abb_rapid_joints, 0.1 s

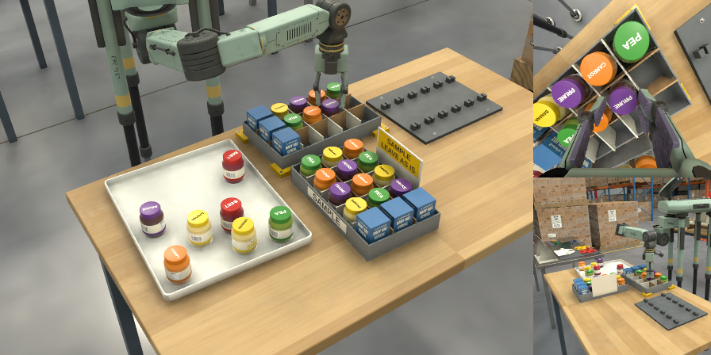R joints -14 107 -86 105 -72 89 -47, 399 448 91, 1 0 -100, 22 98 0, 51. Torso joints 604. Base. Camera 1828 131 1009, -77 7 -63, 13 99 -4
MoveAbsJ [-14.4,107.5,-86.2,105.2,-72.4,89.1,-47.3], vmax, fine, tool0;
g_MoveTo 50.9;
Set_torso [604.0];
Set_base [0.0,0.0,0.0];

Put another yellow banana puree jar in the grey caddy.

MoveAbsJ [-10.7,108.9,-83.3,105.7,-70.3,91.1,-49.7], vmax, fine, tool0;
Set_base [0.0,-0.1,0.0];
